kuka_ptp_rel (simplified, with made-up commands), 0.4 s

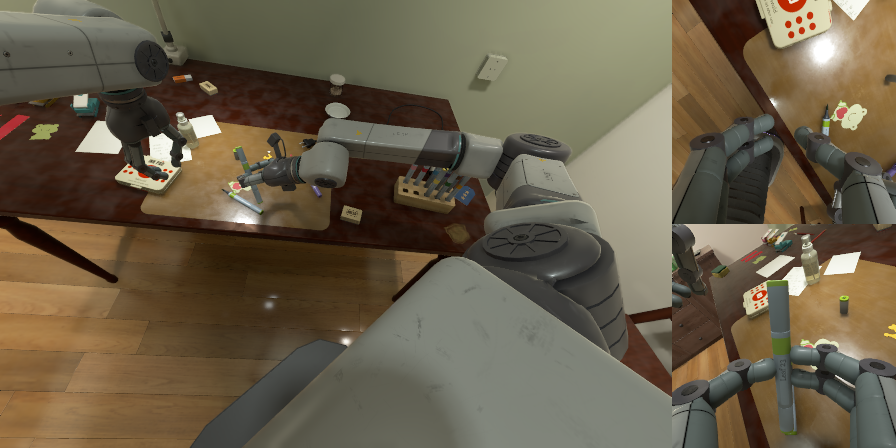R joints 50 74 -55 118 -130 25 -45, 600 -209 100, 74 45 -50, 34 -89 -30, 10, tips 0 -15 129, 12 12 130, -12 12 130. L joints 124 -3 -118 69 121 -72 168, 656 -65 160, 0 0 -100, 27 -96 0, 20, tips 0 19 146, 12 -18 147, -12 -18 146. Torso joints 179. Camera 169 -54 580, 33 -43 -84, -63 -76 14

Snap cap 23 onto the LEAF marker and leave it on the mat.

R: PTP_REL {A1 1.88, A2 -0.99, A3 1.89, A4 -0.63, A5 4.38, A6 14.68, A7 7.41}
R: GRIP(0.0)
L: PTP_REL {A1 -0.05, A2 -0.05, A3 0.02, A4 -0.12, A5 0.01, A6 -0.15, A7 -0.19}
L: GRIP(20.3)
